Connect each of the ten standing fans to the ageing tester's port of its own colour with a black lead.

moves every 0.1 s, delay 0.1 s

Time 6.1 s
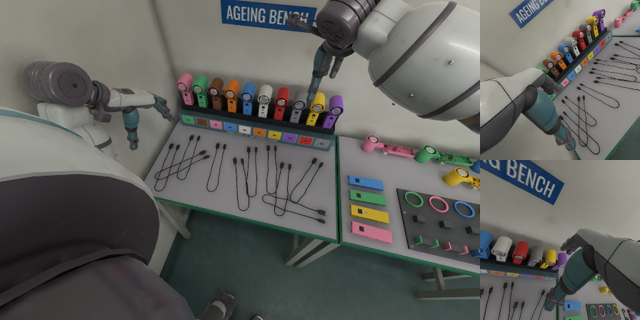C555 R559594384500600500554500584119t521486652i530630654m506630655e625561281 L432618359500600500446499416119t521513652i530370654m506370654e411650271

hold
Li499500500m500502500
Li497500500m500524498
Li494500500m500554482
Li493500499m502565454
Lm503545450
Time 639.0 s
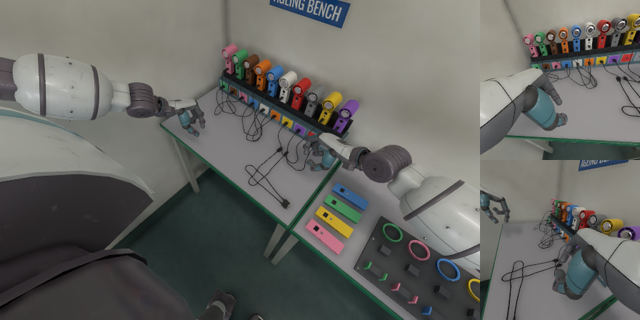C555 R557652357456590509481481596009t524538633i526579636m508554592e640601227 L458653395533594489464502407012t521464653i523419654m509446593e353540321

R437508498505474485500 L487504518500498501500
R438511498505475485500e480496548 L494501510
R440516497505476485500e477496548
R445523497505477486500
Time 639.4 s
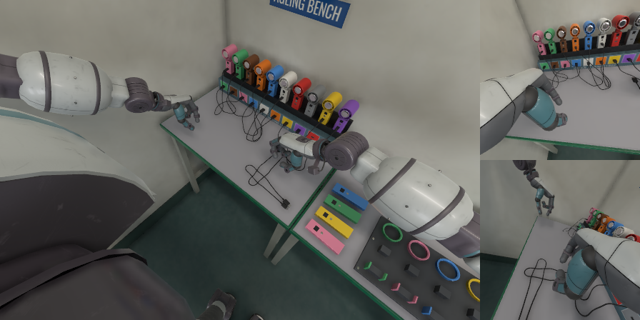C555 R529656356477597503440483578009t524538633i526579636m508554592e631599251 L452655404533594490467501406012t521464653i523419654m509446593e353541323

R451530497504480488500
R464533498503485491500
R478531499502491495500
R490525499501496498500
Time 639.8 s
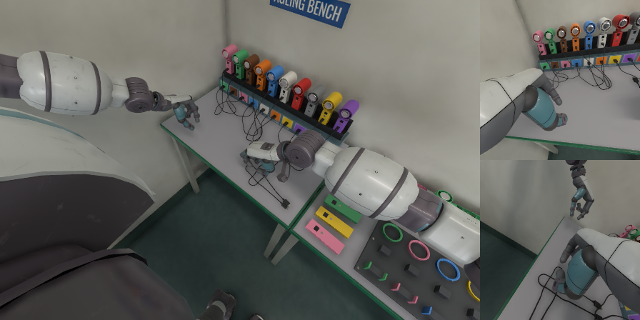C556 R512669355492600505420491559009t524538633i526579636m508554592e620602262 L452655404533594490467501406012t521464653i523419654m509446593e354541322

R496518499
R499509499
R501504500500500500500
hold
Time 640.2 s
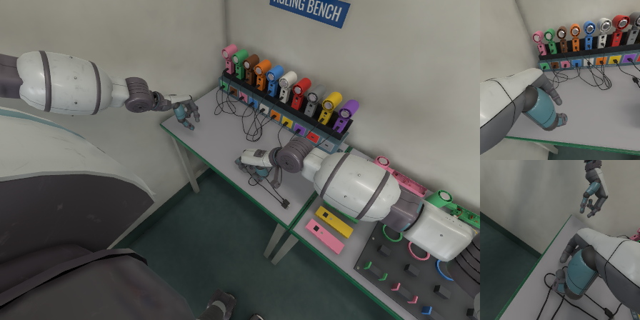C555 R510675355492600505419491558009t524538633i526579636m508554592e618605263 L452655404533594490467502406012t521464653i523419654m509446593e353541323

hold
hold
hold
R501513499
R501526498e496508498
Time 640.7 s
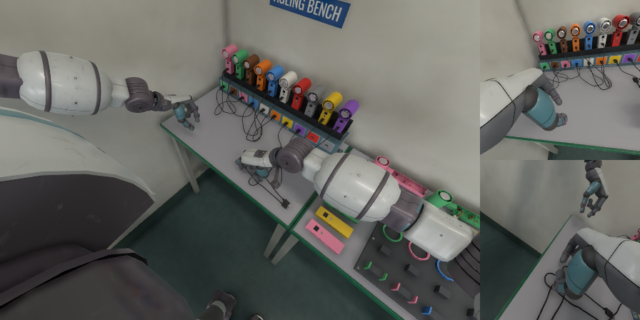C555 R510675355493600505419491558009t524538633i526579636m508554592e618605262 L452655404533594490467501406012t521464653i523419654m509446593e353541323

R501528498e495509498
R500518500501500499500e496506499
R500511500
R499509499
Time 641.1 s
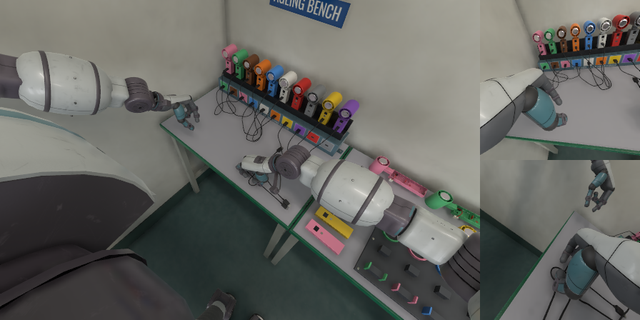C556 R510684354493600505419491557009t524538633i526579636m508554592e616608262 L452655404533594490467502406012t521464653i523419654m509446593e353541322

R500505500
hold
Rt500502501i500498500
Rt501505501i501495500
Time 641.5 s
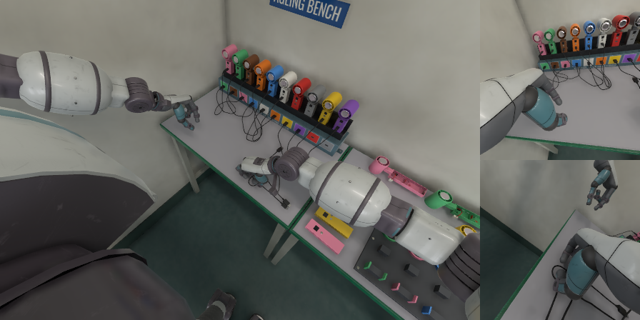C555 R510686354494600505419492558008t524538632i526579636m508554592e616608262 L452655404533594490467502406012t521464653i523419654m509446593e353541323

Ri501495500
Rt501499501i501495500
Rt500498500i500495500
Ri500495500
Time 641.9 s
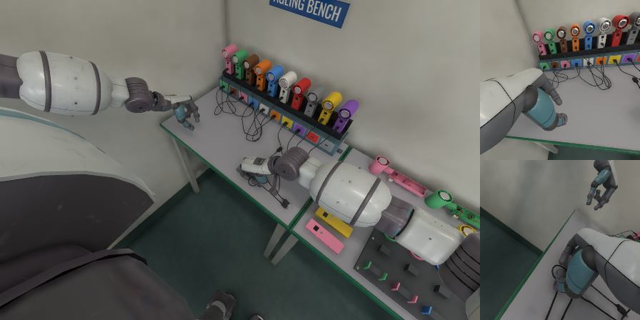C555 R510686354494600505419492558004t524539633i527572636m508554592e616608262 L452655404533594490467501406012t521464653i523419654m509446593e353541323

Ri500495500
Ri501495500
Ri501495500
Ri501495499
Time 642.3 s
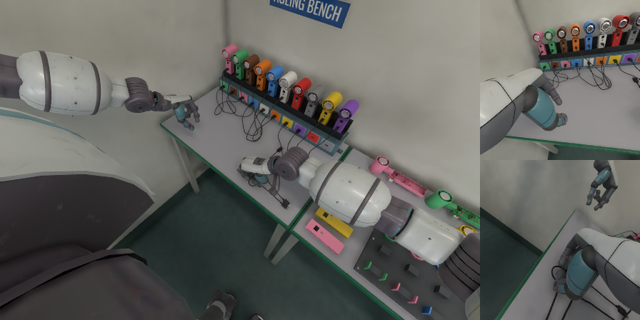C555 R510685354494600505419492558002t524538633i528566635m508554592e616608262 L452655404533594490467501406012t521464653i523419654m509446593e353541323

Ri500495499
Rt501506499i500497498m500500499
Rt501510498i501495497m500500496
Rt502513496i502493495
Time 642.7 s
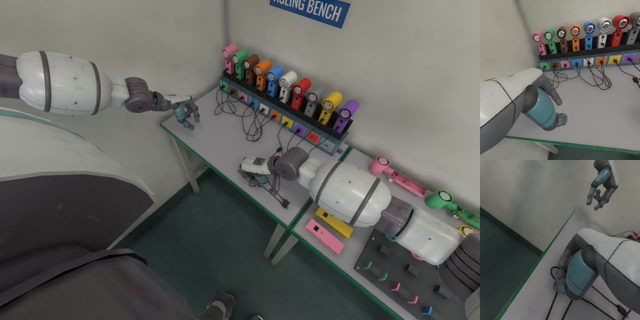C555 R510686354494600505419492558000t524541632i529561634m509554591e616608262 L452655404533594490467502406012t521464653i523419654m509446593e353541323

Rt501511497i501493496m500500496
Rt501510497i501493496m500500496
Rt501510497m500500496
Rm500500496
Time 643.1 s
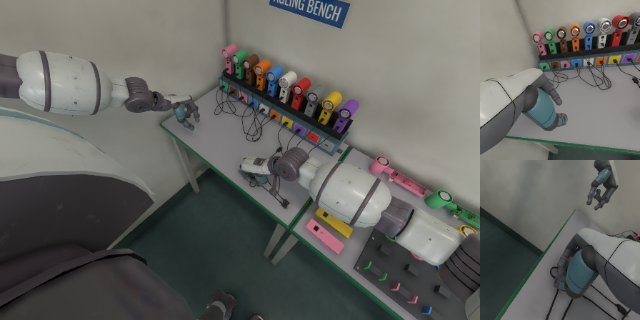C555 R510686354494600505419492558000t524544632i529560634m509555585e616608262 L452655404533594490467502406012t521464653i523419654m509446593e353541323

Rm500500496
R499502501i502492495m500500496
R499498501m500500496
R499494501m500501497
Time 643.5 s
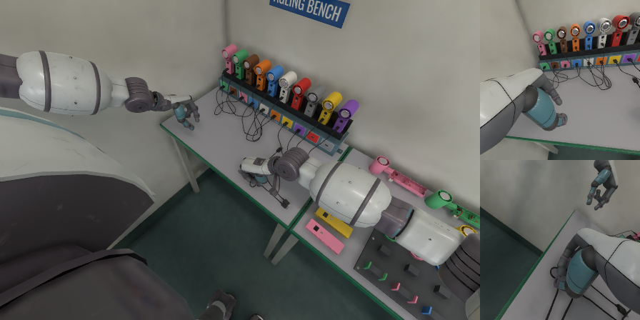C555 R510685354494600505419492558000t524544632i529560634m509555580e616608262 L452655404533594490467502406012t521464653i523419654m509446593e353541323

R499488501t502510496
R500484500
R499481497500501501500
R498480493500503502500
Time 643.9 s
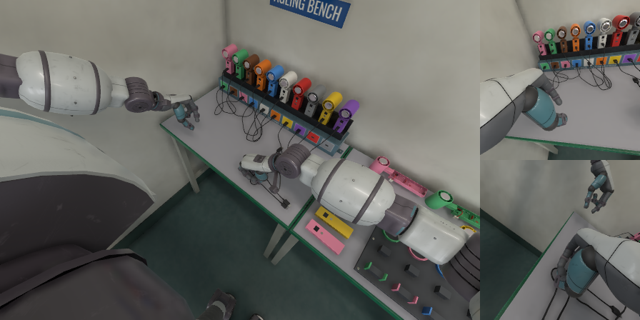C555 R510679354493600506419491558000t524544633i528560634m509556579e618606262 L452655404533594490467502406012t521464653i523419654m509446593e353541322

R497475488499507505500
R497468485499512507500
R497460482499517509500
R498455481499520511500
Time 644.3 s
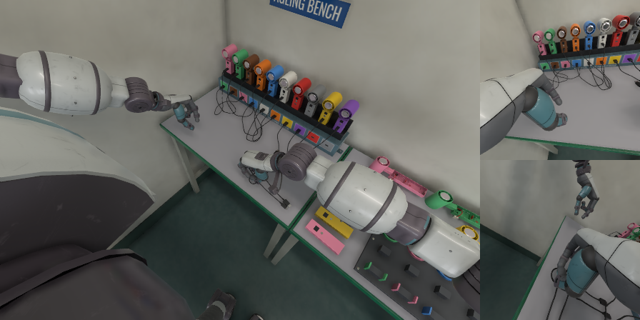C556 R509667348485599506430485570000t524544633i529560634m509556579e622609253 L452655404533594490467502406012t521464653i523419654m509446593e353541322

R499452482498521511500
R501451485498520511500e502515471 L501500499
R503450489499520510500e500513476 L509501496500501500500
R505450491499519510500e498512480 L520502493500503500500
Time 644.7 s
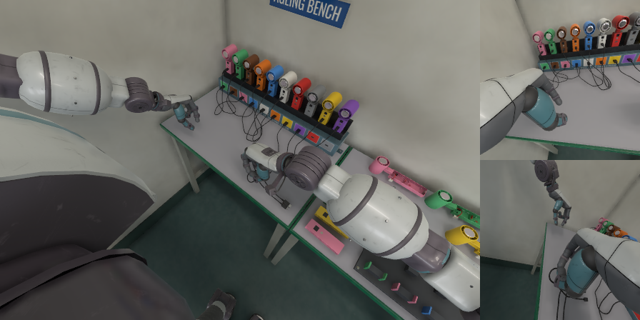C555 R509646343473596510456478587000t524545633i529560634m509556579e623616241 L454655403533594490467502406012t521464653i523419654m509446593e354541323

R508451495499519510500e496512486 L533503488500505500500
R511451499499520510500e495510491 L541502485500506500500
R515453506498522511500 L549503481500507500500
R519457511498524513500 L553504480500507500500
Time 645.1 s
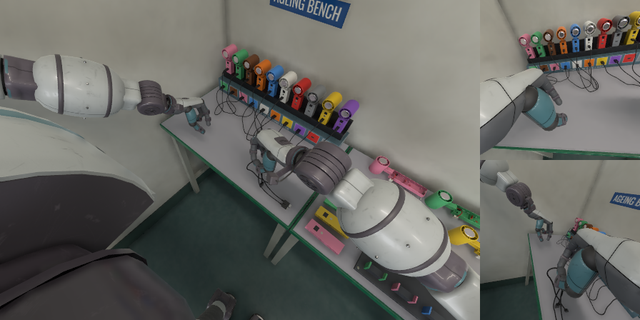C555 R513626342462591517486476596000t524545633i529560634m509556579e621620236 L469656397532594487459502409012t521464653i523419654m509446593e357546328

R525469517498527514500 L555504479500508500500e520518522
R529483519498530515500 L555503479500508500500e523517524
R531494519498531516500 L556502479501509500500
R530501517499531516500 L555504478500508501500
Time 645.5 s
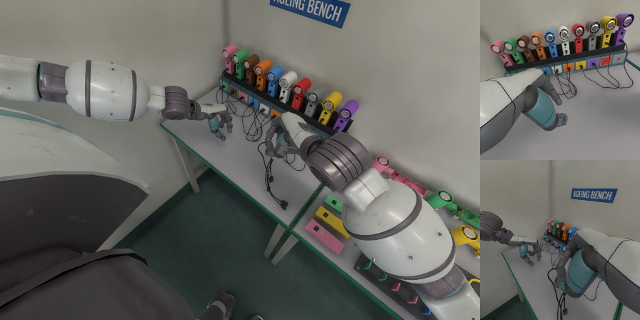C555 R523616349453583531529481594000t524545633i529560634m509556579e613629232 L491657388531594484449502414012t521464653i523419654m509446593e366554337

R530505516499531515500e465528486 L553503479500508500500
R527506515498530514500e464525491 L552503480500508500500
R524506513498526512500e467521496 L545503483500507500500
R519507511499521510500e470518499 L536503486500505500500
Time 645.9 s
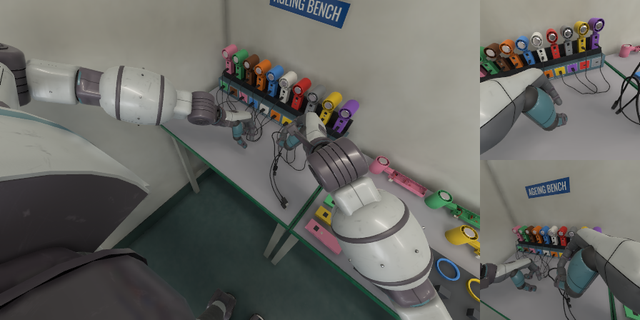C555 R534617356452574547563492577000t524545633i529560634m509556579e603637228 L510658382528594481441502419012t521464653i523419654m509446593e375560344

R513506508499515507500e478513500 L525502490500504499500
R508503505499511504500e484507502 L517500494
R503501503 L508500497
R500503501500502500500
